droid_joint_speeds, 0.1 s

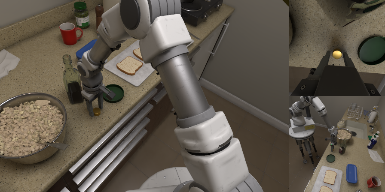R joints -23 51 10 99 -15 32 -3, 452 256 24, 0 0 -100, 71 -70 0, 42. Torso joints 431. Camera -38 195 709, 62 -17 -77, -13 -99 11

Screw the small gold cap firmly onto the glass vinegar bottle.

[-0.02, 0.04, -0.02, 0.00, -0.01, -0.05, 0.02, 0.48, 0.000]
